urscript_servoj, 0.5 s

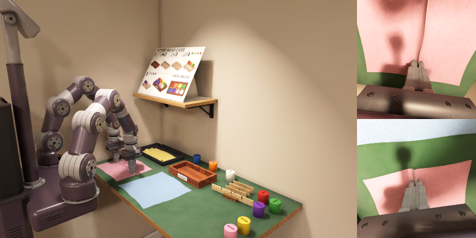R joints -35 31 23 86 0 40 -56, 413 56 14, -1 -1 -100, -100 -1 1, 2. L joints 8 21 23 108 0 27 83, 410 237 15, 1 0 -100, -100 -1 -1, 2. Torso joints 562. Base. Camera -219 -1086 613, 62 75 -24, 77 -64 0
servoj([-0.6091, 0.5417, 0.4060, 1.5047, -0.0043, 0.6964, -0.9689]) # right
rq_move(249) # right
servoj([0.1358, 0.3718, 0.3962, 1.8870, 0.0055, 0.4790, 1.4437]) # left
rq_move(249) # left
set_torso([0.562])
set_base([0.000, 0.000, 0.0000])

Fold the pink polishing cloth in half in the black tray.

servoj([-0.6174, 0.4890, 0.3943, 1.5296, -0.0234, 0.7163, -0.9466]) # right
rq_move(255) # right
servoj([0.1327, 0.3101, 0.3805, 1.9190, -0.0027, 0.4996, 1.4539]) # left
rq_move(254) # left
